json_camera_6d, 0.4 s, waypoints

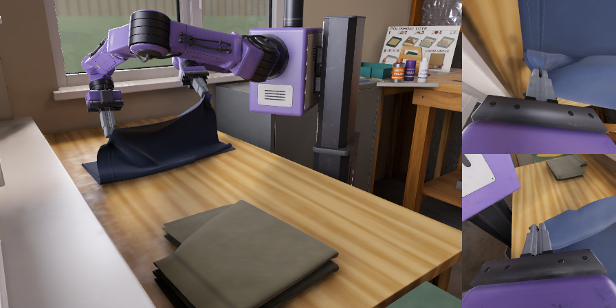R -93 -213 1275, 42 71 -57, -87 14 -47, 4. L -350 -61 1069, 22 96 -15, 86 -11 50, 4. Base. Camera 1188, -2 -94 -33
{"right": {"position": [-0.093, -0.213, 1.275], "rotation": [0.253, -0.692, -0.676, -0.871, 0.140, -0.470], "gripper": 0.004}, "left": {"position": [-0.350, -0.061, 1.069], "rotation": [-0.469, 0.241, 0.850, 0.857, -0.111, 0.504], "gripper": 0.004}, "base": [0.000, 0.000, 0.000]}

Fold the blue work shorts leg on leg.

{"right": {"position": [-0.113, -0.187, 1.317], "rotation": [0.229, -0.726, -0.649, -0.847, 0.180, -0.501], "gripper": 0.005}, "left": {"position": [-0.363, -0.047, 1.094], "rotation": [-0.419, 0.378, 0.826, 0.854, -0.145, 0.500], "gripper": 0.000}, "base": [0.000, 0.000, 0.000]}
